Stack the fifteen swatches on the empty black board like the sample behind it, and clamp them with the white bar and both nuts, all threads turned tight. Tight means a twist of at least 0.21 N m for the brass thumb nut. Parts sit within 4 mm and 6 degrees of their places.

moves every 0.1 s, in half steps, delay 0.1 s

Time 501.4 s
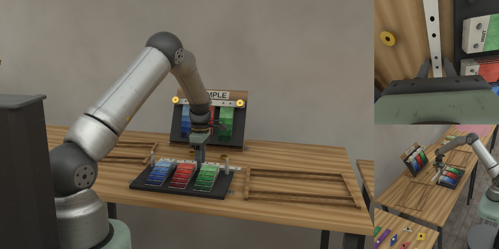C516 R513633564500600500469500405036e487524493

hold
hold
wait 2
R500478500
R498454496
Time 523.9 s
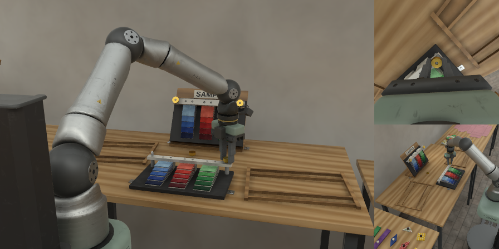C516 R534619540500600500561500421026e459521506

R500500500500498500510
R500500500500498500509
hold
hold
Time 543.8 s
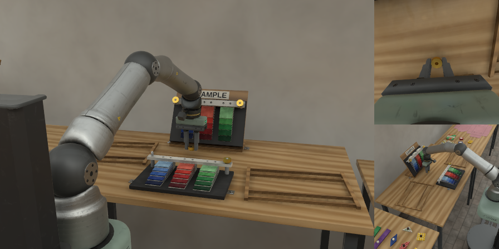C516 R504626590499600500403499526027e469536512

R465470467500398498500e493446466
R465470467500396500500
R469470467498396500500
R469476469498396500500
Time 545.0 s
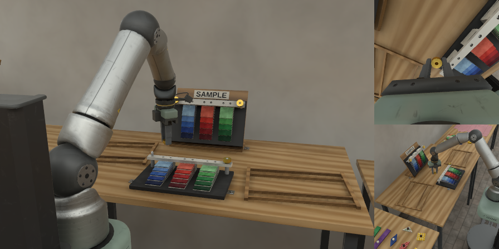C516 R481613568500600501551500414027e473510488

R461504463500400500500
R465502465500414500500
R471502473500432502500
R483502483498456502500e520502487
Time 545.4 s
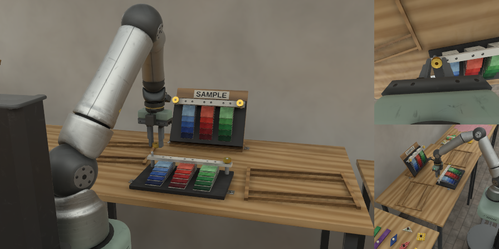C516 R473613559500600501596500471027e475507482

R492502492498478500500e520506493
R496502496500492500500e516506496
R498500498500496500500e512504496
Re506502498
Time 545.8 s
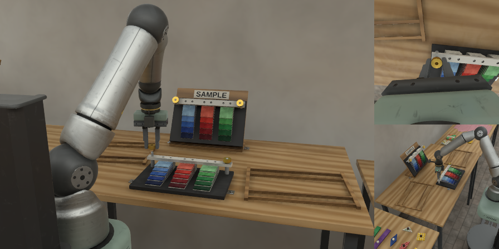C516 R470613557500600500600500493027e479508480

hold
hold
R500506500
R500514502
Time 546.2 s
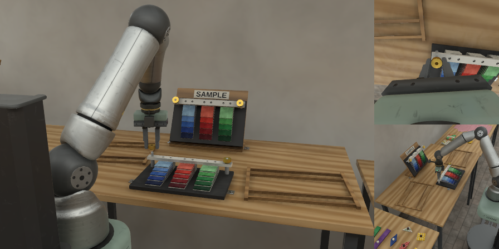C516 R470613557500600500600500494027e480508480

R500516502
R500514500
R500512500
R500514500
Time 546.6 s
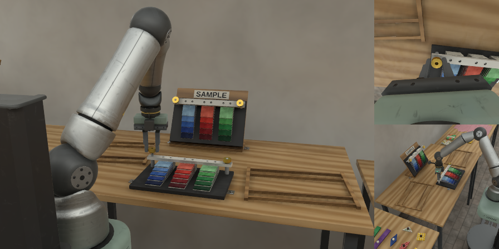C516 R470617557500600500600500494027e480509481

R500510500
R500506500
hold
hold
R500502502500550500500
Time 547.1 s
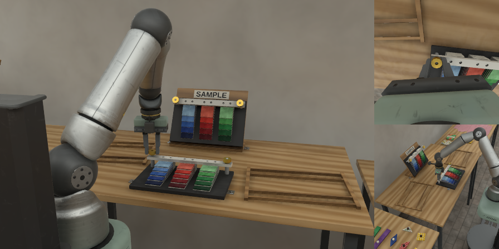C516 R470618557500600500600500494027e481510482

R500502502500598500500
R500502500502614500500
R500502500502616500500
R500502500500616500500
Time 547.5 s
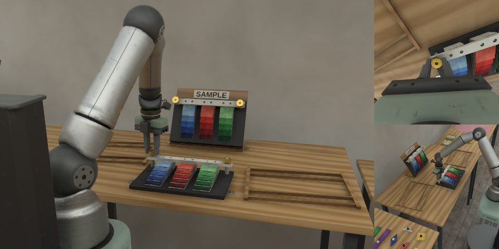C516 R470618557500600500579500439027e475507483

R500502500500616500500
R500502500500616500500
R500502500500616502500
R498502500500614502500
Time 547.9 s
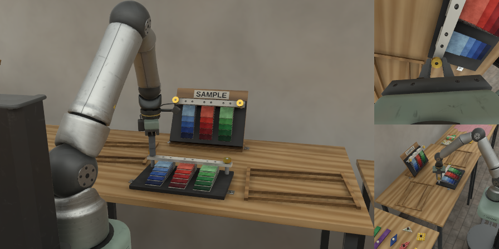C516 R471618557500600500503500400027e467505485

R498502500500614500500
R498502500500616500500
R500502500500616500500
R500502500500614500500
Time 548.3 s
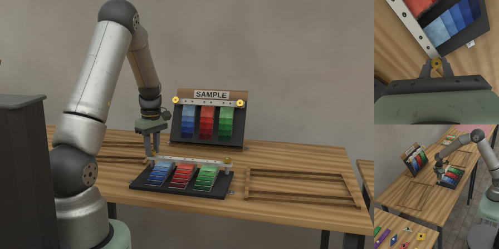C516 R470618557500600500424500435027e459504486

R500502500500614500500
R498502500500614500500
R498502502500614500500
R498502502500614500500
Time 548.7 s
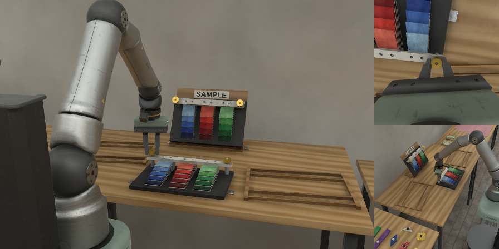C516 R470619557500600500402500517027e452504488

R500502502500616500500
R500502502500616500500
R500502502502614500500
R500502502502614500500
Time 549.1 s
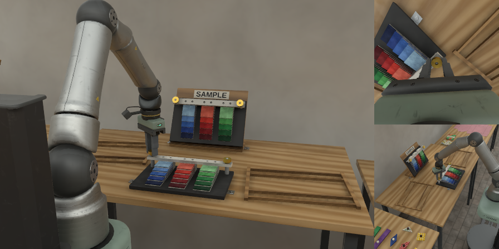C516 R470619557500600500452500587027e445504490

R500502502500616500500
R500502502500616500500
R500502502502614500500
R500502502502614500500
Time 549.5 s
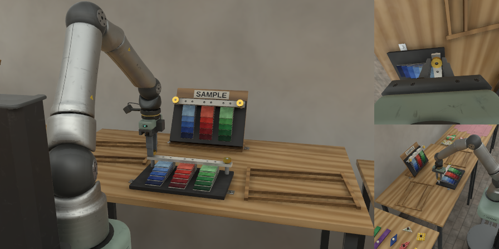C516 R470619557500600500537500593027e438506492

R500502502500614500500
R500502502500614500500
R500502500502616500500
R500502500500616500500
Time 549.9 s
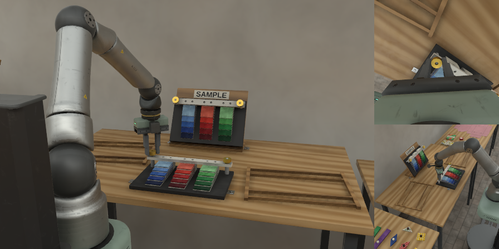C516 R470619557500600500595500531027e430508495

R500502500500606500500
R500502500500566500500
hold
hold
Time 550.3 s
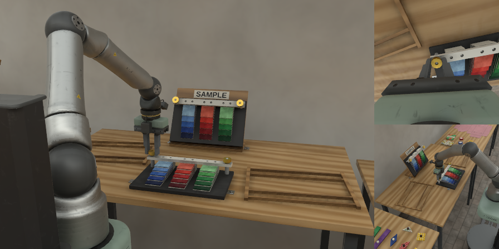C516 R470619557500600500591500459027e423511497

R500502500500500500500
hold
R500502500500500500510
R500502500500500500508
hold
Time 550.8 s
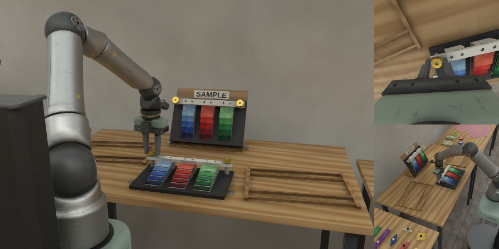C516 R470619557500600500591500458037e423511497

R500500500
R500500500500492500500
R500498500500450500500
R500498500500406500500
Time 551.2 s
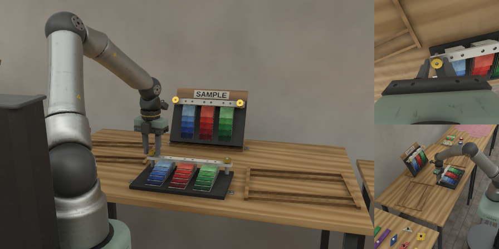C516 R470619557500600500594500465035e424511497

R500498500500386500500
R500498500500384500500
R500500500500384500500
R500500500500384500500
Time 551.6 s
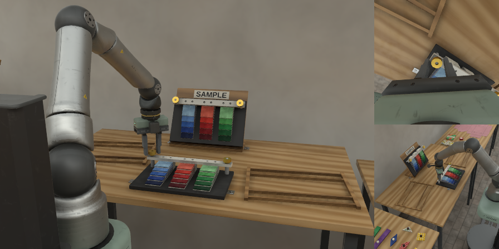C516 R470619557500600500588500548035e431507494

R500500500500384500500
R500500500500384500500
R500500500500384500500
R500500500500384500500
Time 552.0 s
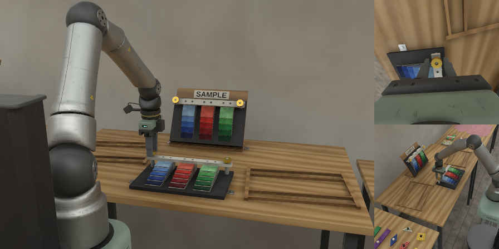C516 R470619557500600500517500599035e439505492

R500500500500384500500
R500500500500384500500
R500500500500384500500
R500500500500384500500
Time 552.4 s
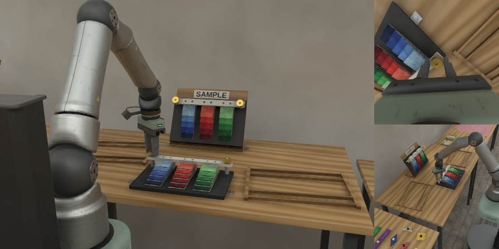C516 R470619557500600500433500575035e447504490

R500500500500384500500
R500500500500384500500
R500500500500384500500
R500500500500384500500
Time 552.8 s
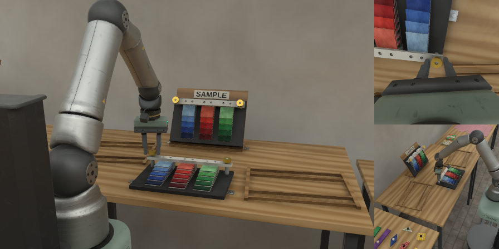C516 R470619557500600501400500494035e454504488

R500500500500384498500
R500500500500384498500
R500500500500384500500
R500500500500384500500
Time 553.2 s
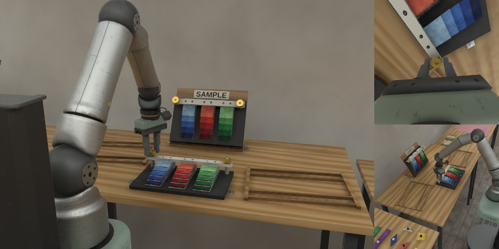C516 R470619557500600500442500418035e461504486

R500500500500384500500
R500500500500384500500
R500500500500384500500
R500500500500384500500
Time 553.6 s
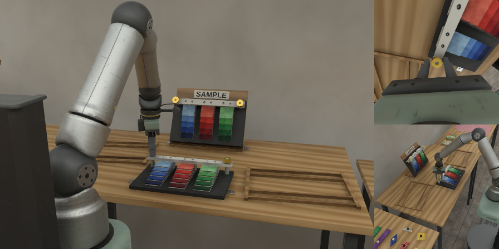C516 R470619557500600500528500404035e469506484

R500502500500384500500
R500500500500392500500
R500500500500434500500
R500500500500478500483
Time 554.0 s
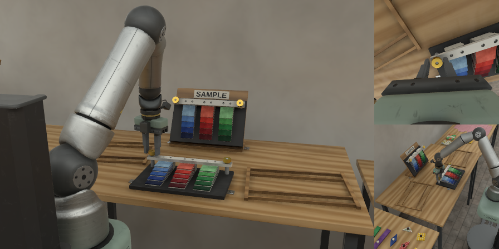C516 R470619557500600500589500455035e477508483

R500500500
hold
hold
R498500500500510500500
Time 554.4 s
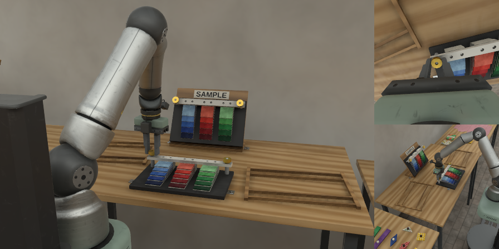C516 R470619557500600500591500458027e478509483

R498500500500550500500
R498500500500594500500
R498500500500614500500
R498500500500616500500
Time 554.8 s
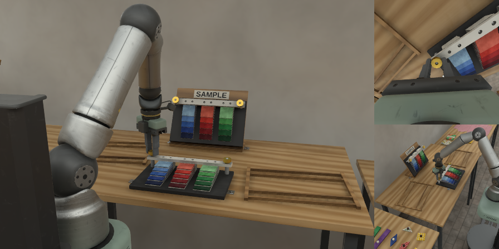C516 R470619557500600500561500420027e474507483

R498500500500616500500
R498500500500616500500
R498500502500616500500
R498500502500616500500
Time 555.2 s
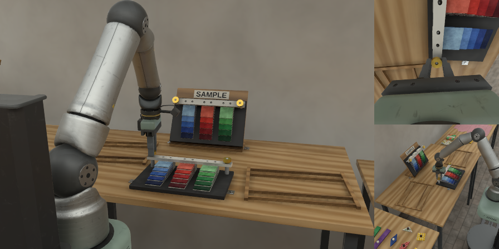C516 R471619557500600500476500403027e466505485

R498500502500616500500
R498500502500616500500
R498500502500616500500
R498500502500616500500
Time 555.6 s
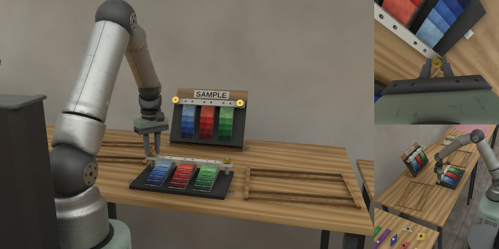C516 R470619557500600500409500458027e459504487

R500500502500616500500
R500500502502618500500
R500500502502618500500
R500500502500616500500
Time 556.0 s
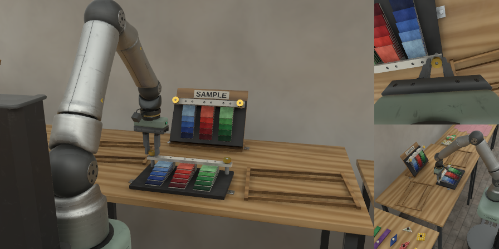C516 R470619557500600500411500545027e451504488

R500500502500616500500
R500500502500616500500
R500500502500616500500
R500500502502616500500
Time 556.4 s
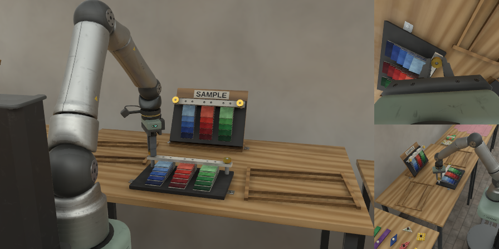C516 R470619557500600500480500598027e444504491

R500500502502616500500
R500500500500618500500
R500500500500618500500
R500500500500616500500
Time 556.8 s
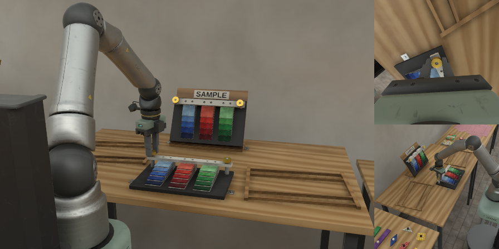C516 R470619557500600500564500577027e437506493

R500500500500616500500
R500500500500616500500
R500500500500616500500
R500500500500608500500
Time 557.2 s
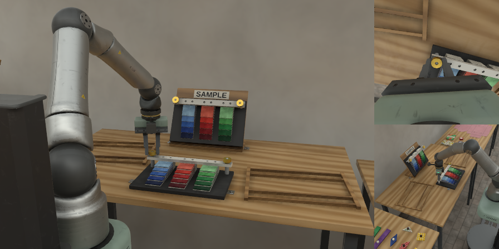C516 R470619557500600500600500498027e429509495

R500500500500566500500
hold
hold
R500500500500500500500
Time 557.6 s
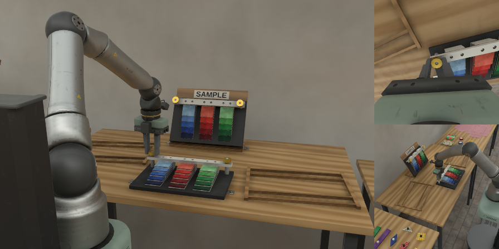C516 R470619557500600500591500458027e424511497

hold
R500500500500500500510
R500500500500500500508
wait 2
R500500500500492500500
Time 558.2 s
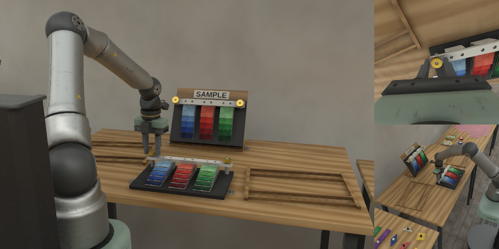C516 R470619557500600500591500458035e424511497

R500500500500450500500
R500500500500406500500
R500500500500388500500
R500500500500384500500
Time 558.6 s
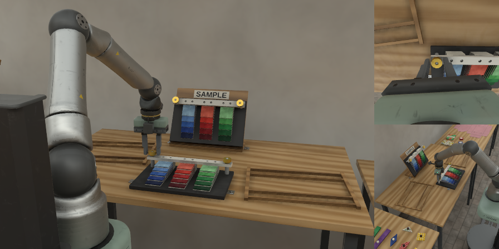C516 R470619557500600500600500495035e427509496

R500500500500384500500
R500500500500384500500
R500500500500384500500
R500500500500384500500
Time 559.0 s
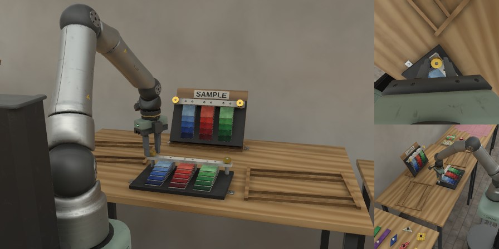C516 R470619557500600500567500574035e436506493

R500500500500384500500
R500500500500384500500
R500500500500384500500
R500500500500384500500
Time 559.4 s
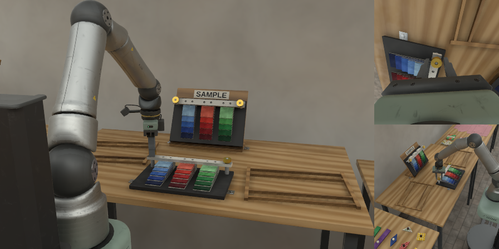C516 R470619557500600500484500599035e443504491

R500500500500384500500
R500500500498384500500
R500500500498384500500
R500500500500384500500
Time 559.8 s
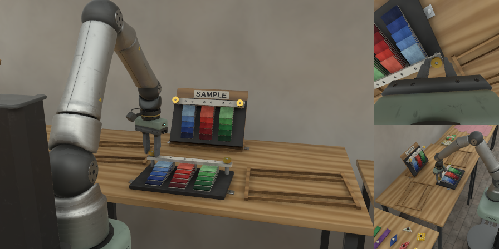C516 R470619557500600500413500549035e450504489

R500500500500384500500
R500500500500382500500
R500500500500384500500
R500500500500384500500
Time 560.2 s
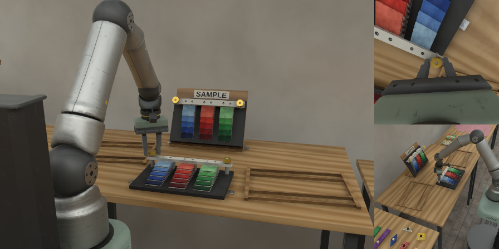C516 R470619557500600500408500462035e458504487

R500500500500384500500
R500500500500384500500
R500500500500384500500
R500500500500384500500
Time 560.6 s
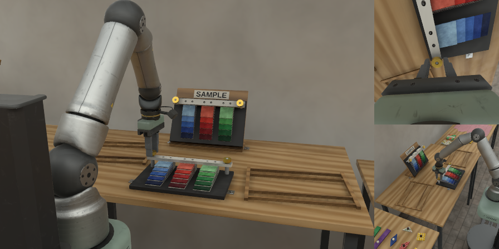C516 R470619557500600500472500404035e465505485

R500500500500384500500
R500500500500384500500e528508493
R500500500500384500500
R498500500500392500500
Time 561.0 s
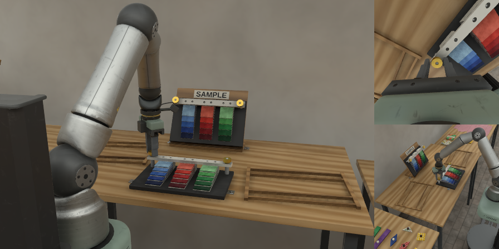C516 R470619557500600500558500418035e472507484

R500502500500434500500
R500500500500478500483
hold
hold
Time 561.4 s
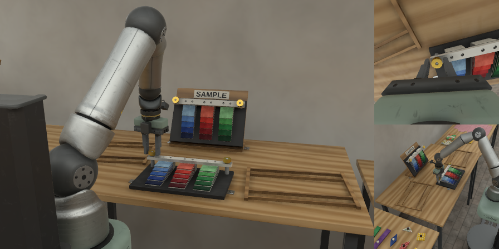C516 R470619557500600500591500458035e477509483

hold
R498500500502508500500
R498500500500550500500
R498500500500594502500
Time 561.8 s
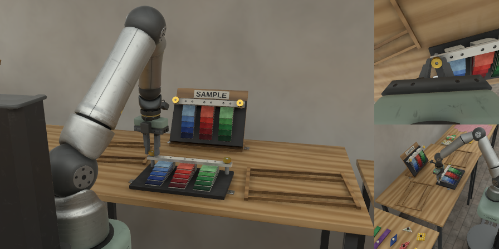C516 R470619557500600500590500456027e477508483

R498500500500614502500
R498500500500618500500
R498500500500618500500
R498500500500616500500
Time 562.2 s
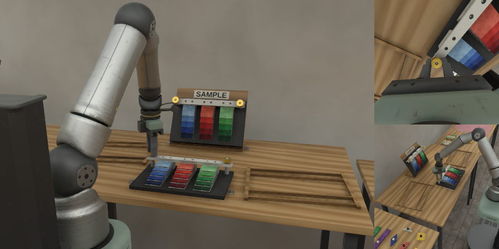C516 R471619557500600500531500405027e469506484

R498500502500618500500
R498500502500618500500
R498500502500618500500
R498500502500618500500
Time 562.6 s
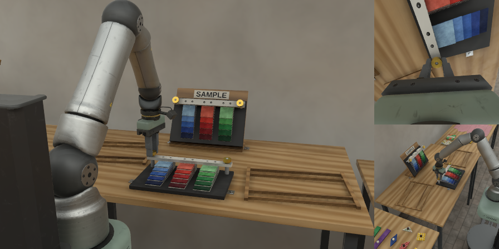C516 R470619557500600500445500416027e462505486

R498500502502616500500
R498500502502616500500
R500500502500618500500
R500500502500618500500
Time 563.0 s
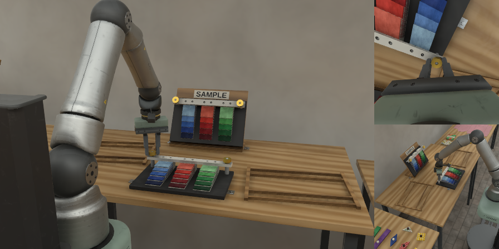C516 R470619557500600500401500490027e455504488

R500500502500618500500
R500500502502618500500
R500500502502618500500
R500500502500616500500
